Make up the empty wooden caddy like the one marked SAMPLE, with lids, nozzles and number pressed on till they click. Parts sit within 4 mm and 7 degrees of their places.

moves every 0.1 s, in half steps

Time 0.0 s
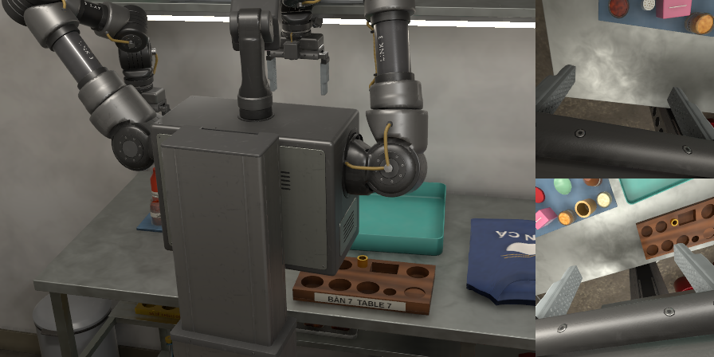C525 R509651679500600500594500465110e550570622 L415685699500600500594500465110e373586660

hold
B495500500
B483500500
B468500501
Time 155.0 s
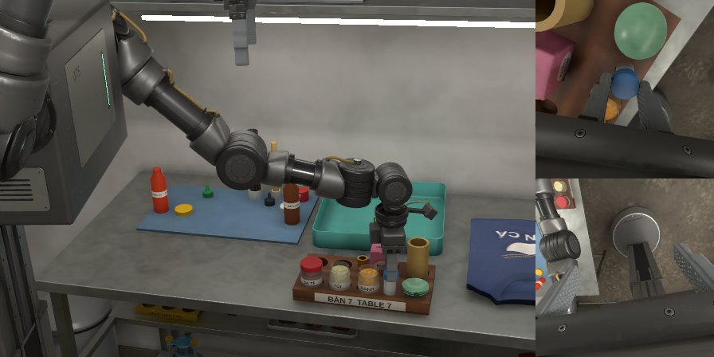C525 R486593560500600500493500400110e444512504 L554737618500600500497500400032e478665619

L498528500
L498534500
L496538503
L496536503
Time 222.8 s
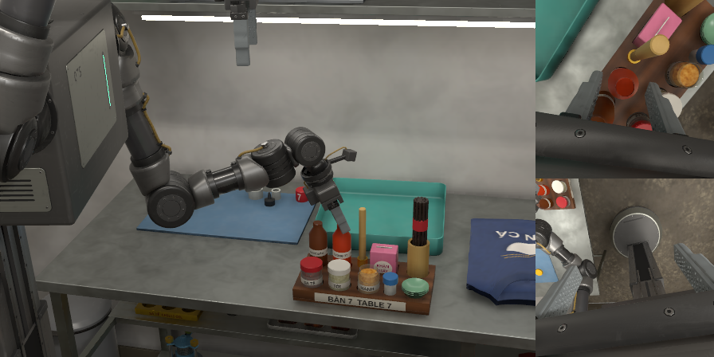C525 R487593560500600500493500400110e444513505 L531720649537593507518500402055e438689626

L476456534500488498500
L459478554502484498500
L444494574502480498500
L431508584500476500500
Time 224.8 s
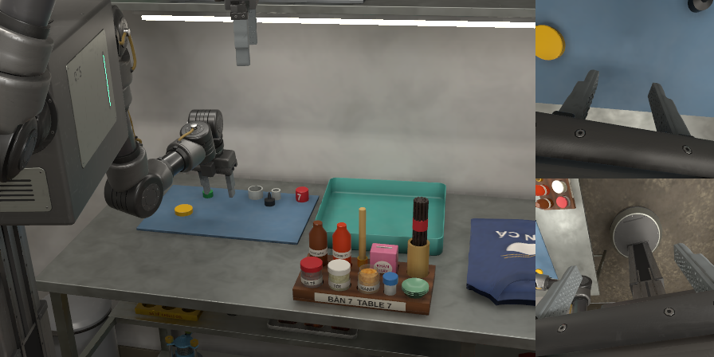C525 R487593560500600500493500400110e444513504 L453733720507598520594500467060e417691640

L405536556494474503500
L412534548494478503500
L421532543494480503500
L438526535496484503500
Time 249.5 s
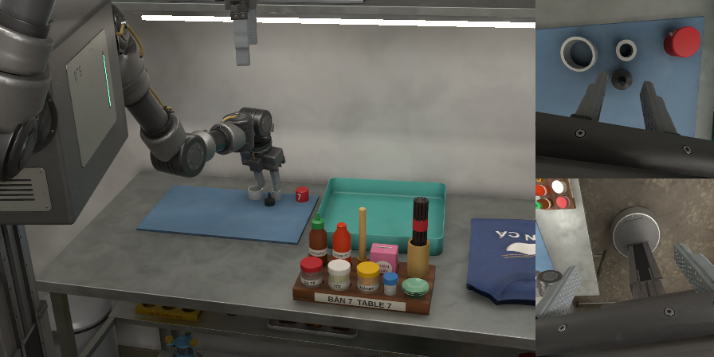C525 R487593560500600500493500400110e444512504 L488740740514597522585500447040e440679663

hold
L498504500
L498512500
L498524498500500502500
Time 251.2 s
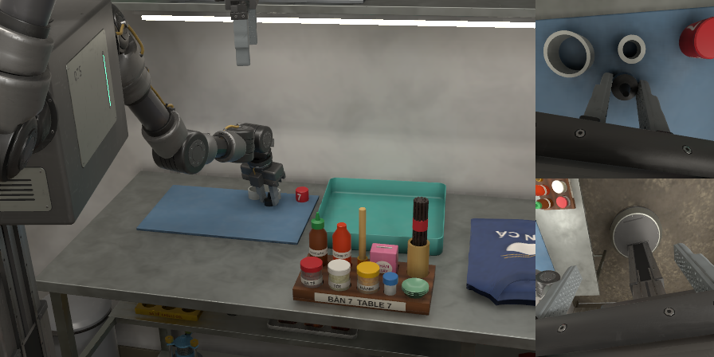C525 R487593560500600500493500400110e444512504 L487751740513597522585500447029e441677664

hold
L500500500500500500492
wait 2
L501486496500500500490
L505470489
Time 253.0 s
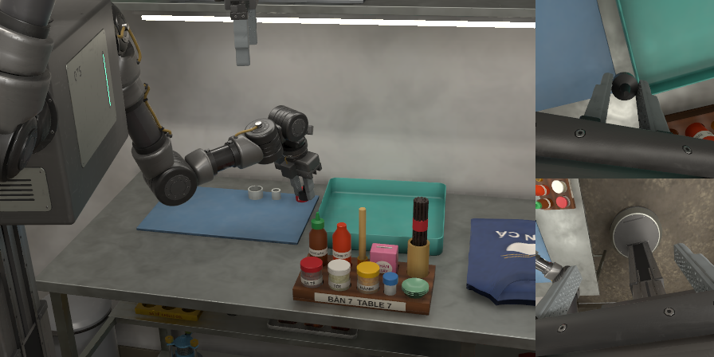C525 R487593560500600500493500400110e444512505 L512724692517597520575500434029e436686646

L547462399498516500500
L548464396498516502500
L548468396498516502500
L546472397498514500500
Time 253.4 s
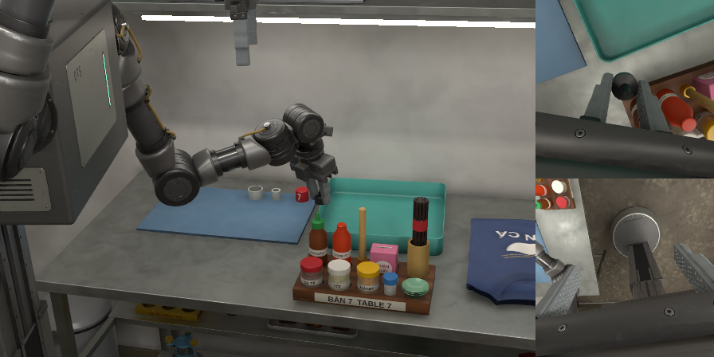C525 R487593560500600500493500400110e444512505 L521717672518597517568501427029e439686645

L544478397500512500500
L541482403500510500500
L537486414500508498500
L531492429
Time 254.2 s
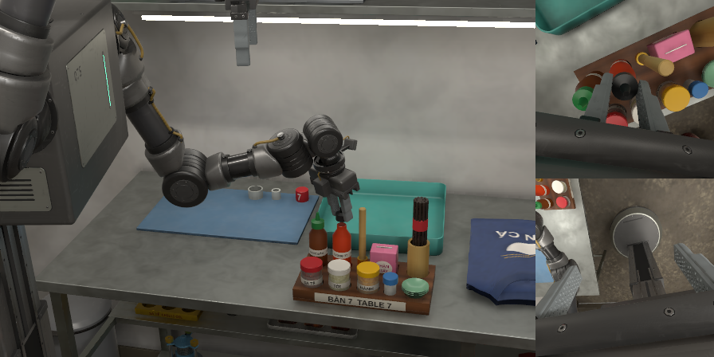C525 R487593560500600500493500400110e444512504 L531716648520597516562500422029e446684641

L500500500
hold
hold
L498508500
L498516500
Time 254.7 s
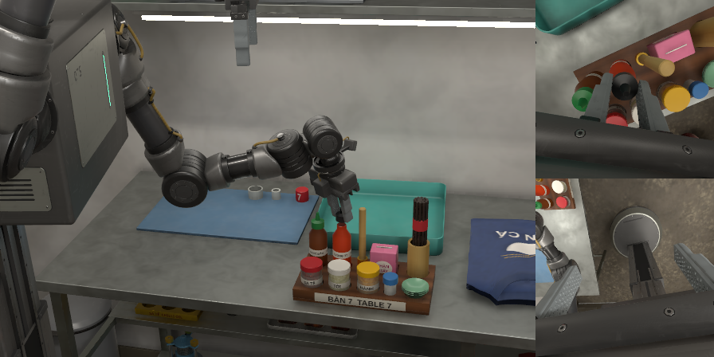C525 R487593560500600500493500400110e444512504 L531717648520597516562500422029e446684641

L498520500502500498500
L498520500
L498518500
L500518500
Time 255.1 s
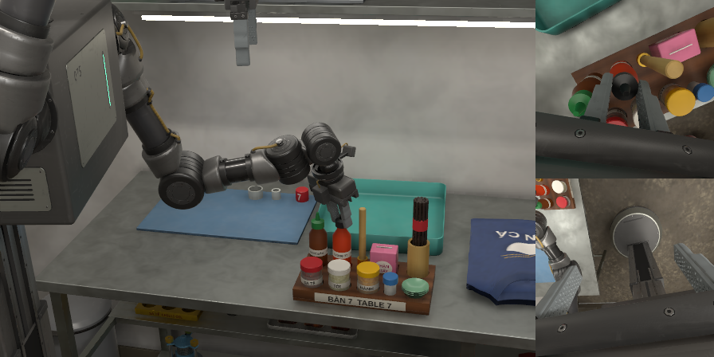C525 R487593560500600500493500400110e444512504 L531720649521596517562500422029e444685640

L500518500
L500522500498500502500
L500528500
L500532502
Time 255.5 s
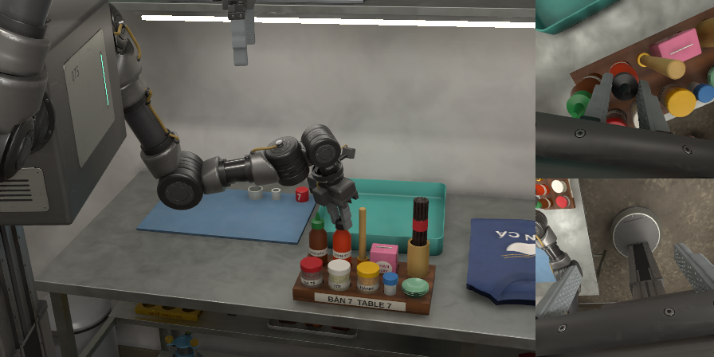C525 R486593560500600500493500400110e444512504 L531721648522596517562499422029e444685639

L500534502
L500532502
hold
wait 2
L500514502500500502500
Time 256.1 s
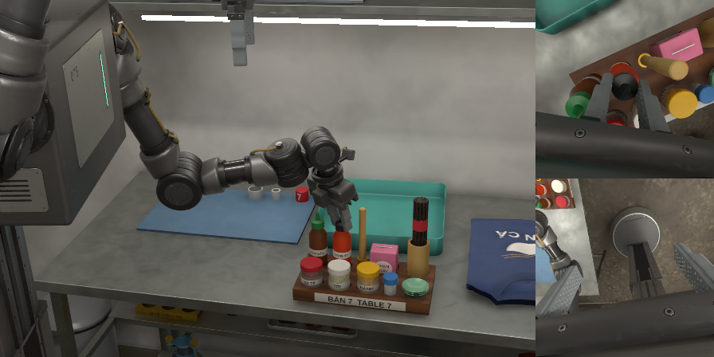C525 R486593559500600500493500400110e444512504 L531722648522596517562499422029e444685639

L500502500500500500511
L500500500
hold
hold
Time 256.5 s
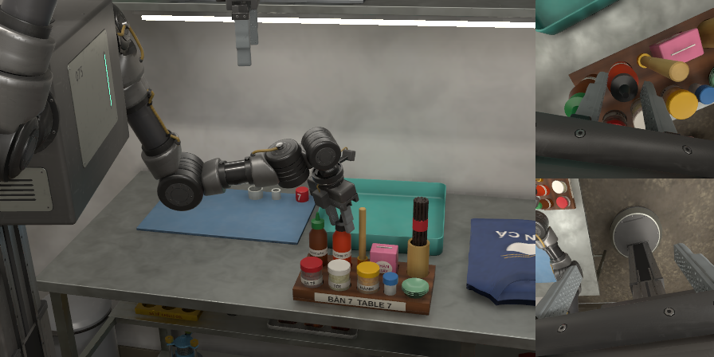C525 R487593560500600500493500400110e444513504 L531722649522596517562499422040e443686640

L498492498
L500480500
L502464502
L502448502
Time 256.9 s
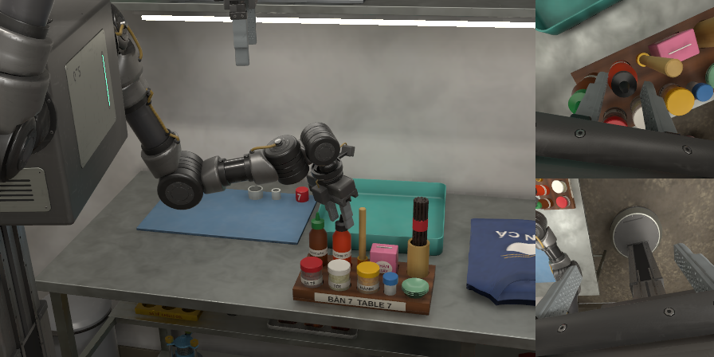C525 R487593560500600500493500400110e444512504 L531718648522596517562499422040e444685641

L500440502500500500506
L498446502502500498500
L497456508504498497500
L498474527505498495500
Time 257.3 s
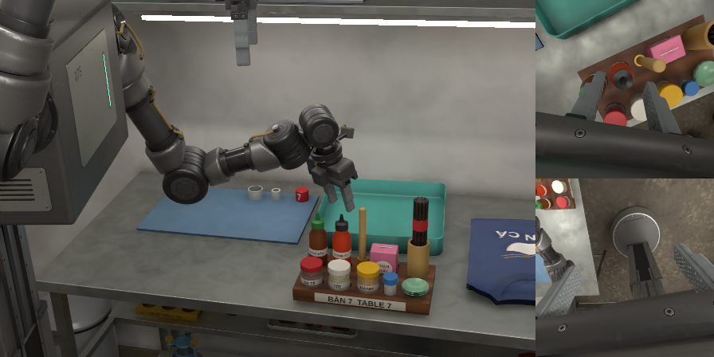C525 R487593560500600500493500400110e444512504 L531708649523596518563500422046e446683644

L498490547505496495500
L496508571505496493500
L494516588505494493500
L490524600507492493500
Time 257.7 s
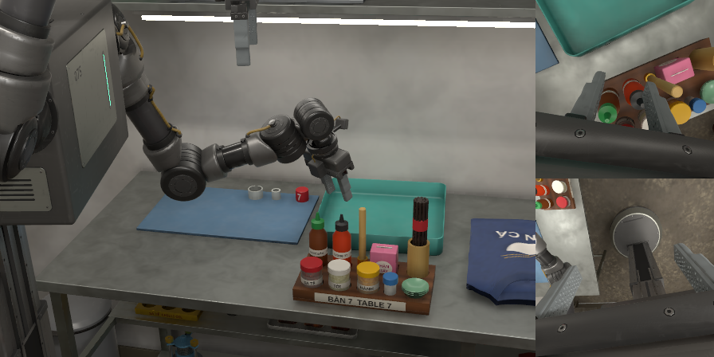C525 R487593560500600500493500400110e444512504 L530708662526594522565500424046e443684647

L490526606507492493500
L489530611507492493500
L489528613507492493500
L489526614509492493500
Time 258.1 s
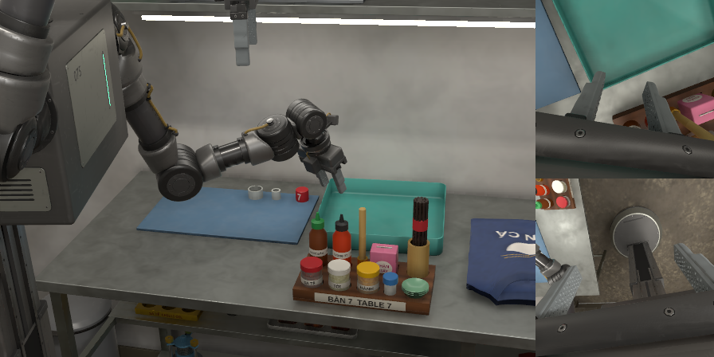C525 R487593560500600500493500400110e444512504 L528714683529592527569500428046e440684648

L488524615509492493500
L485524613509494493500
L483526611509496493500
L479530610507498493500
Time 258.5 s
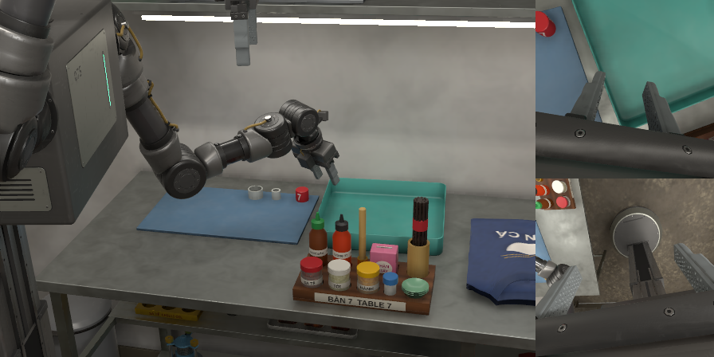C525 R487593560500600500493500400110e444512504 L525719706532589534572500430046e441683650

L474534606507500493500e505492520
L470538603505504495500
L466542602505506495500
L463544596504508497500
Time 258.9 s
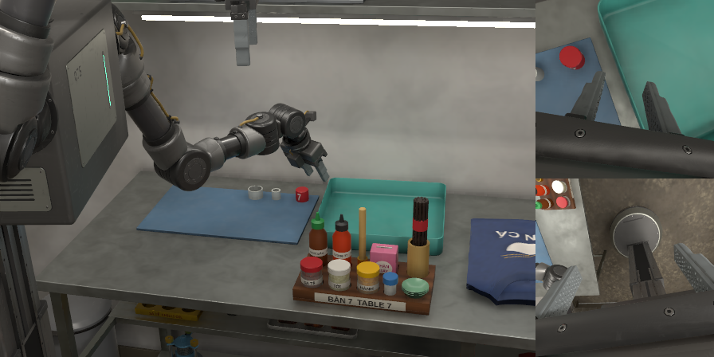C525 R487593560500600500493500400110e444512504 L520726727536586536570500429046e443681654

L461546586502508498500
L466540573502508500500
L470534559500508500500
L477526541498506502500
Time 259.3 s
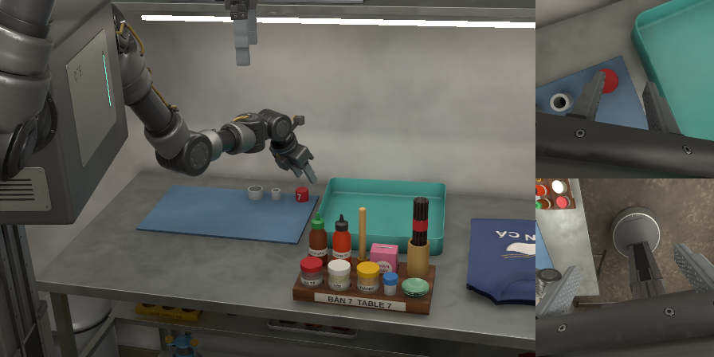C525 R487593560500600500493500400110e444512504 L513735742539586534566500425046e443677664

L484520528496504503500
L490520516
L495522505
L498518500
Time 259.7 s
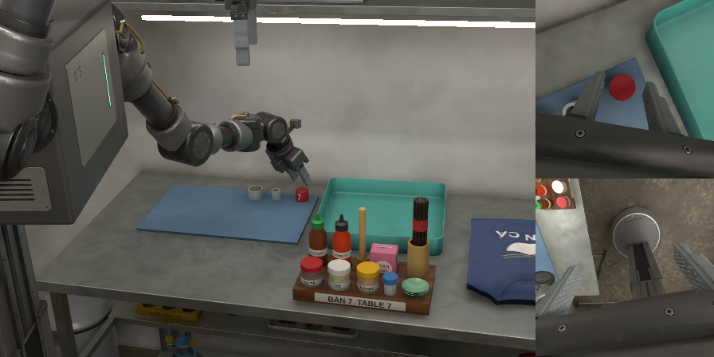C525 R487593560500600500493500400110e444512504 L511739746538587532565500424046e443674669

L500508498
hold
hold
hold
L500508498
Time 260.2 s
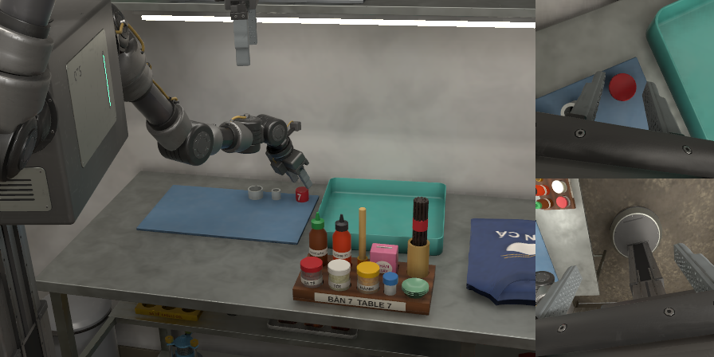C525 R487593560500600500493500400110e444512504 L511740746538587532565500424046e444674669

L500518498
L500526498
L500528500
L500528500
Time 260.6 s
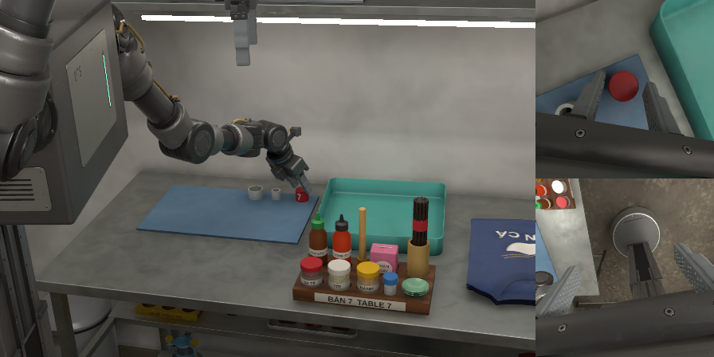C525 R487593560500600500493500400110e444512504 L511745746538587532565500424046e444673670

L500524500
L500518500
L500510498
L500504498
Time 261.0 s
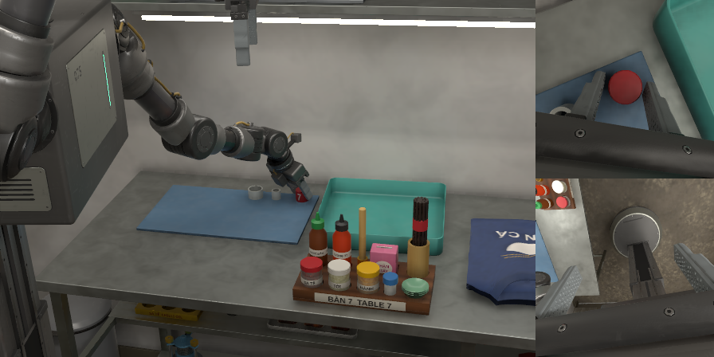C525 R487593560500600500493500400110e444512504 L511749746538587532565500424046e446671671

hold
L498500500500500502482
L500500500
hold
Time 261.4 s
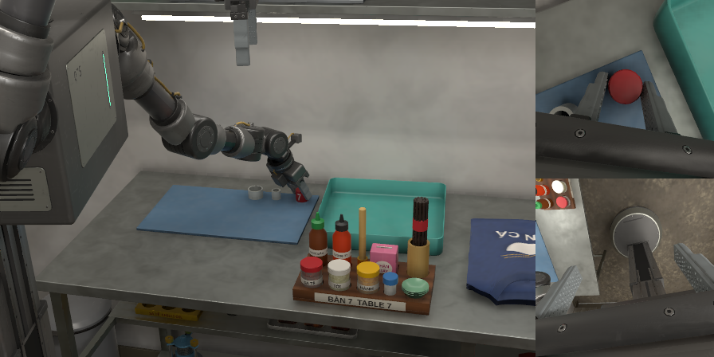C525 R487593560500600500493500400110e444512504 L511749746538587533565500424036e446671671

hold
hold
L500500500500500500492
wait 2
L500484500500500500490
L499464496
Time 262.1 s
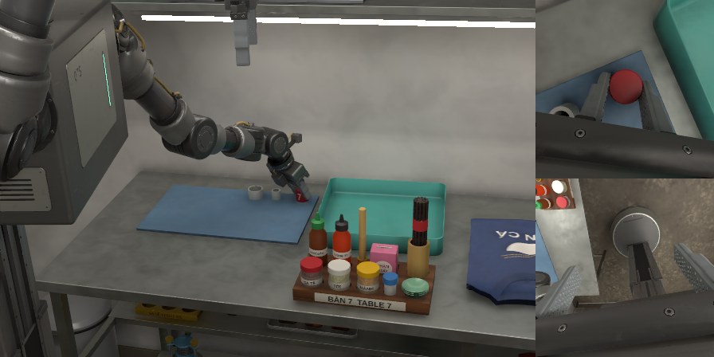C525 R487593560500600500493500400110e444512504 L511748746538587533565501424035e445672671

L502446488500498500500
L507438477
L512434458500498498500
L518434439
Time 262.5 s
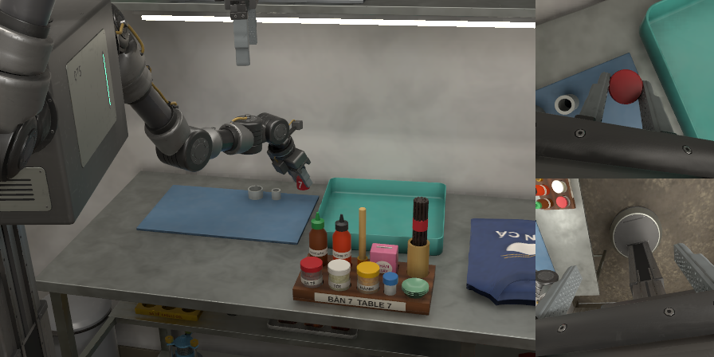C525 R487593560500600500493500400110e444512505 L512737741537587533566500425035e442677664

L525440418500498500500
L530448407500496500500
L533454401500494500500
L534458398500494500500
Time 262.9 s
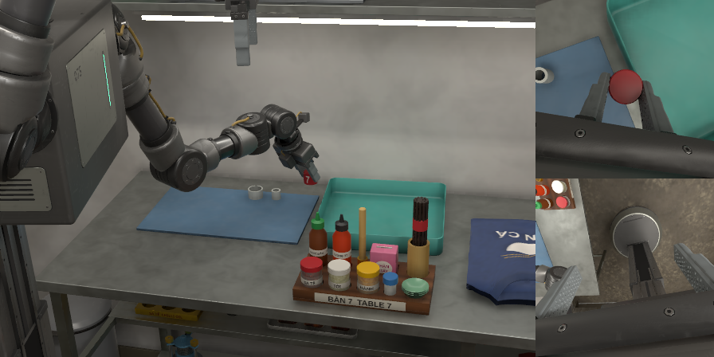C525 R487593560500600500493500400110e444512505 L517726724537587534568500426035e440683653

L535458400500494500500
L535456402500492500500
L536452406500492500500
L538452406500492500500
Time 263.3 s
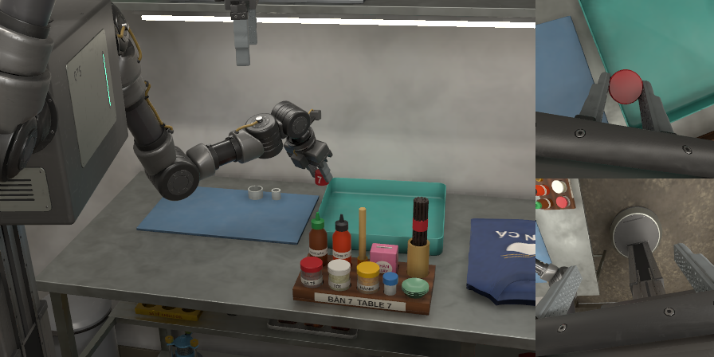C525 R487593560500600500493500400110e444512505 L524717705535586536572501430035e436685650

L537454404500490498500
L537454402500490498500
L535458402500490500500
L537462402500492500500
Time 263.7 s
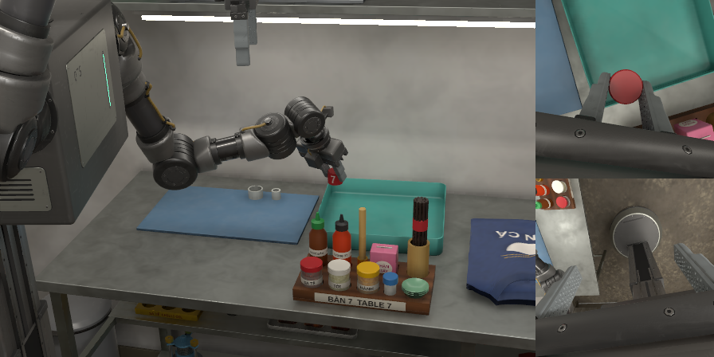C525 R487593560500600500493500400110e444512505 L531708685533586539576500435035e439681659

L537468400500492500500
L536474398498492500500
L534480398498494500500
L533486403500494500500
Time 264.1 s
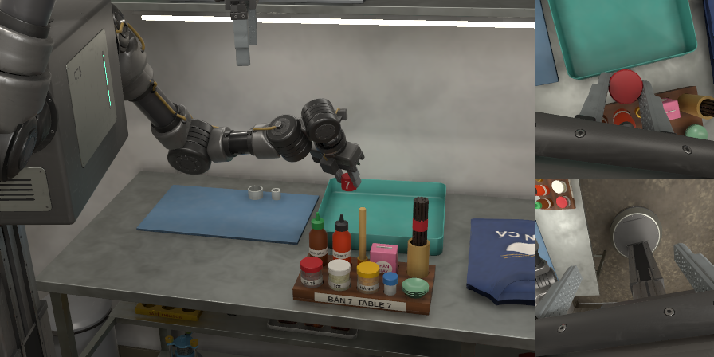C525 R487593560500600500493500400110e444512504 L537703665531586540579500439035e449675663

L528492411500496500500
L524496426
L519504445498498502500
L511508464
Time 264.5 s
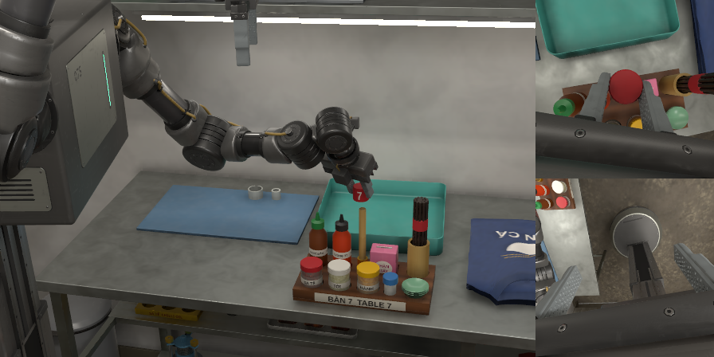C525 R487593560500600500493500400110e444512505 L542702650529586541581501441035e458672659

L505508481
hold
hold
hold
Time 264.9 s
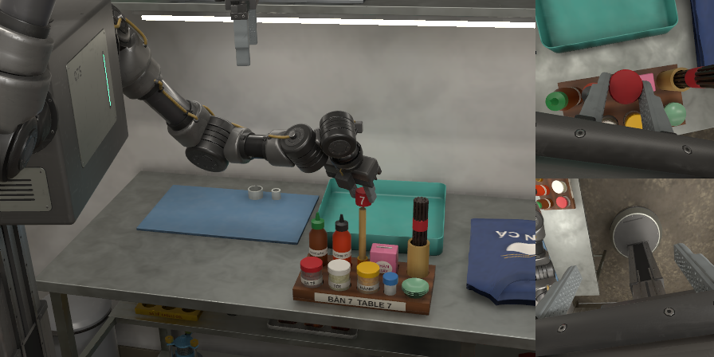C525 R487593560500600500493500400110e444512504 L543703647529586541581501441035e460672657

hold
L498508500498500498500
L496516501
L496520499
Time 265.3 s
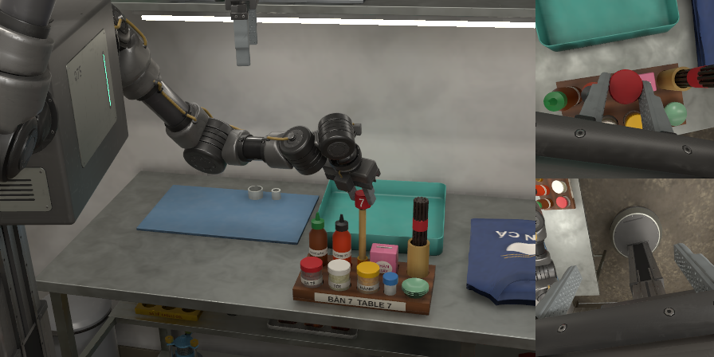C525 R487593560500600500493500400110e444512504 L543705647529587540581500442035e459673657

L498518500
L500518500
L500516500
L502516498
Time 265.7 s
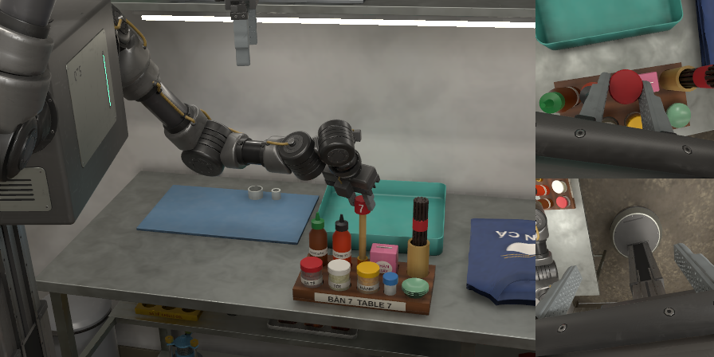C525 R487593560500600500493500400110e444512504 L543709647529587540581500442035e458674656

L500514500
L500512500
L500508500
hold
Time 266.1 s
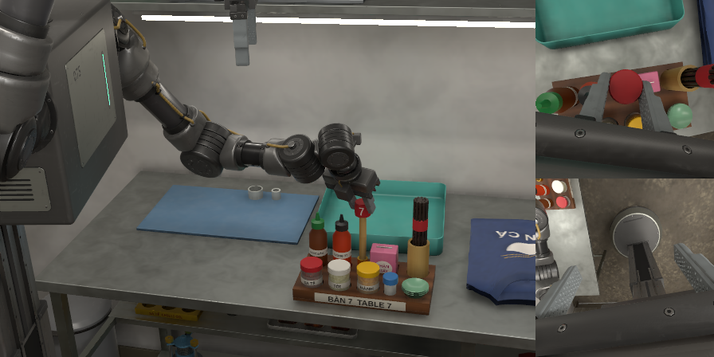C525 R487593560500600500493500400110e444512504 L542710647530587540581500442035e457674655

hold
hold
L500504500500500500511
L500498500
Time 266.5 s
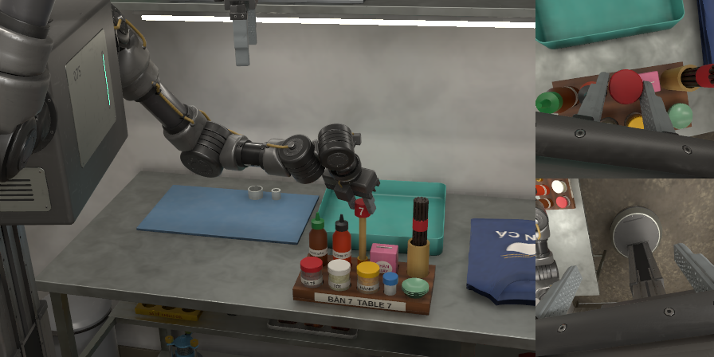C525 R487593560500600500493500400110e444512504 L542711647529586541581500441044e457674656

L500484500
L500464500
L498458498
L500460498500500500460
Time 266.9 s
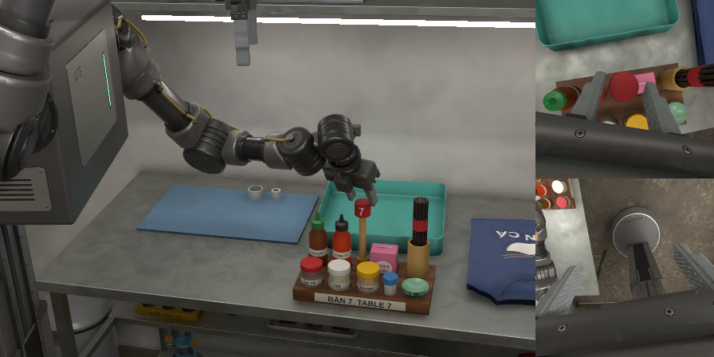C525 R487593560500600500493500400110e444512504 L542704647530587540581499441046e458673657

L500476502500500500460
L505490505500500500460
L503504506
L502510502
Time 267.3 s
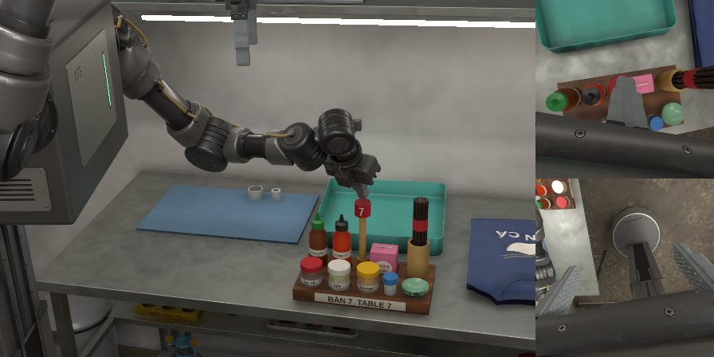C525 R487593560500600500493500400110e444512504 L543703648530587540581500441000e459672658

L500514500
L500514500
L500512500
L500508500
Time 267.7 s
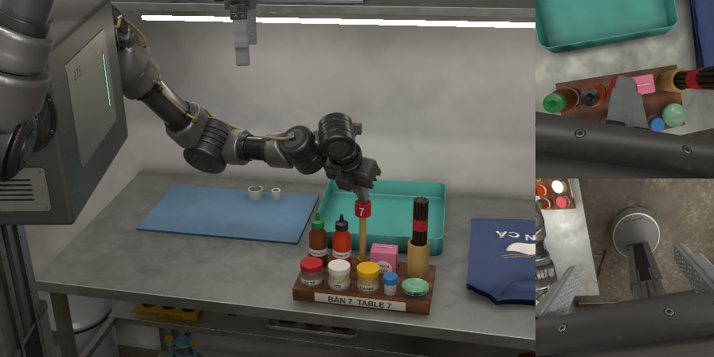C525 R487593560500600500493500400110e444512504 L543704648530586540581499441000e459672657

hold
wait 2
L500516502
L500522502
L498530502
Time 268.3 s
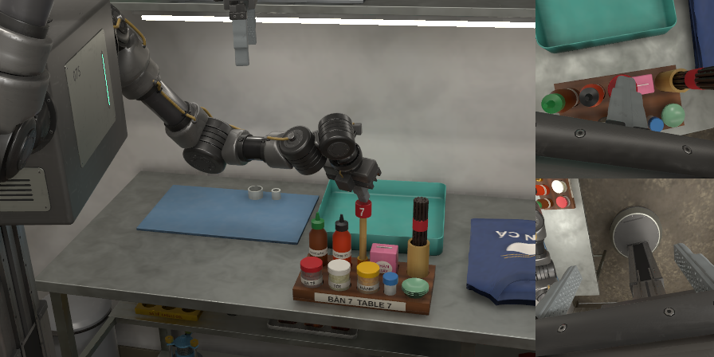C525 R486593560500600500493500400110e444512504 L543705648531586541581499441000e459672657

L499536504
L499540504
L501542506
L501542506
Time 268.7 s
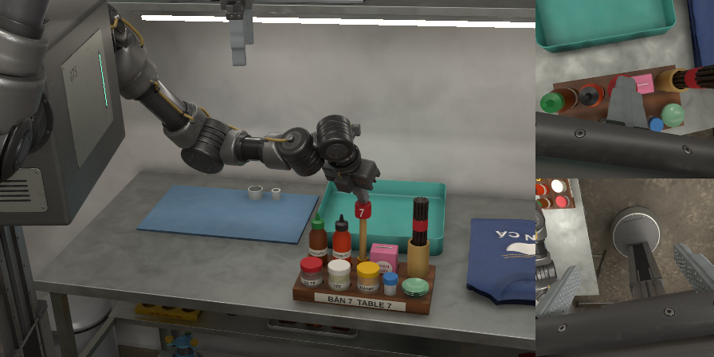C525 R485593559500600500493500400110e444512504 L543705647532586541581498441000e458673657

L501540508
L501532506
L499524506
L499514504
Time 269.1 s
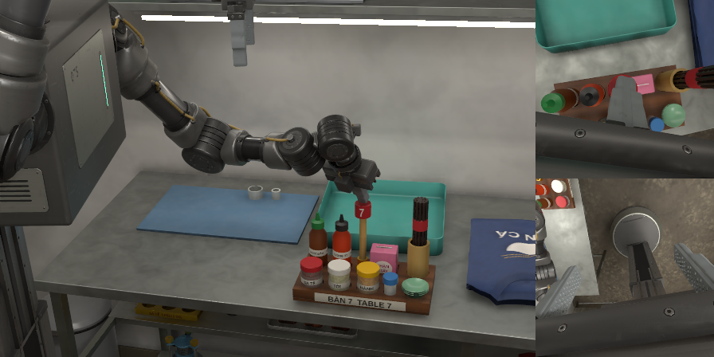C525 R486593560500600500493500400110e444513504 L543705647531586541581499441000e459672657

L499508504
L498506502
hold
hold
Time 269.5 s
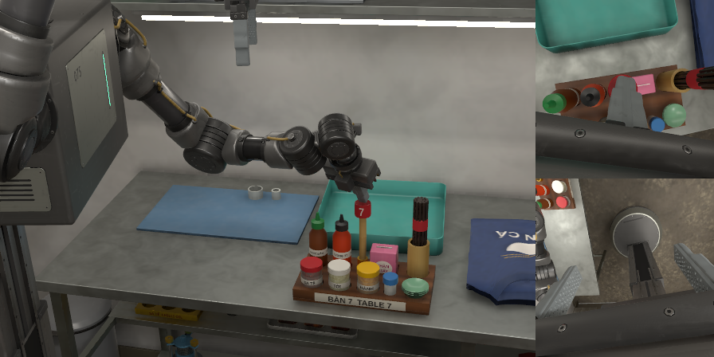C525 R487593560500600500493500400110e444513504 L543705648530586541581499441000e459673657

hold
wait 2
L500498500
L500488500
L500476500
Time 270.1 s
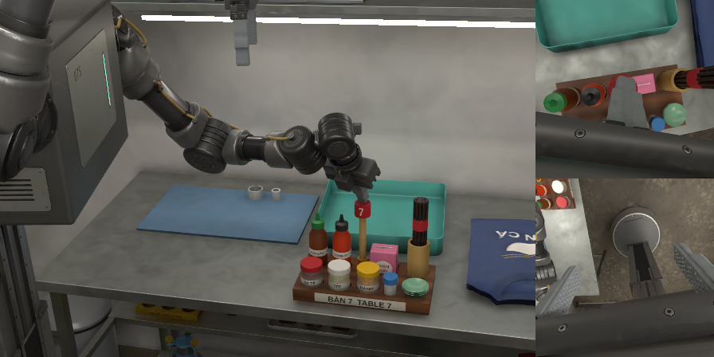C525 R487593560500600500493500400110e444512504 L543704648530586540581499441000e459672657

L496466503500502500500
L485462510500506500500
L472460520500508500540
L459466536504508497540
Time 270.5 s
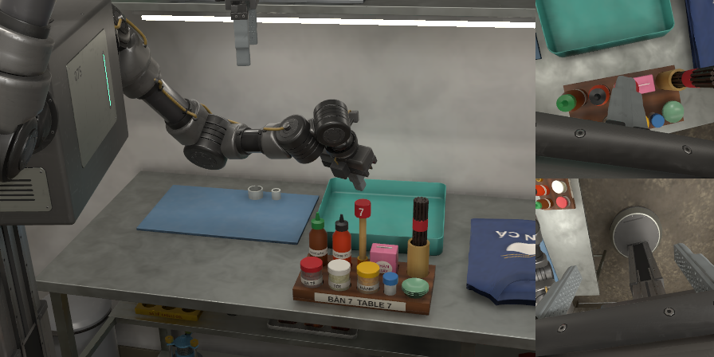C525 R487593560500600500493500400110e444512504 L541697649531586539579499439000e458671661

L446468550509508493540
L440472561513502490540
L438472563514496488531
L441478559515492490500
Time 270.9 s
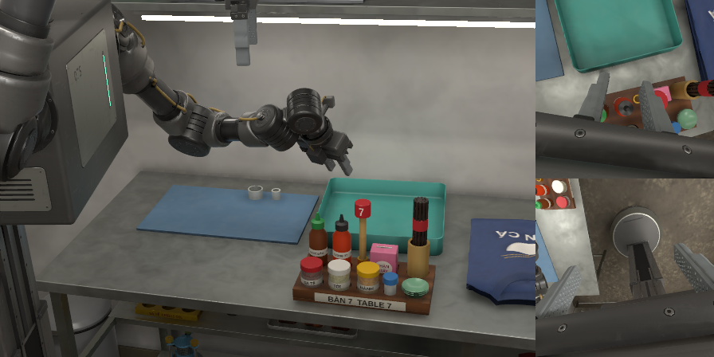C525 R487593560500600500493500400110e444512504 L529691661537581545578499437044e447668675

L446482548511492492500
L456488534507492495500
L465492525
L482496513502498500500
